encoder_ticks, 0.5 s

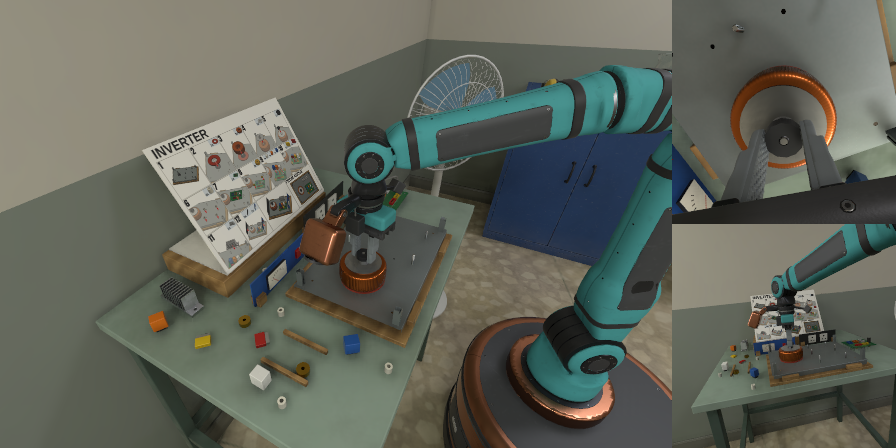R joints -47 -2 106 0 76 -53, 450 419 924, 0 0 -100, -99 -17 0, 29. Base. Camera 77 818 1385, 62 -53 -58, -66 -75 -1
1511,2027,3249,2047,2915,1451,29,0,0,2048

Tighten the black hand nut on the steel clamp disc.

1510,2027,3249,2047,2917,2248,18,0,0,2048
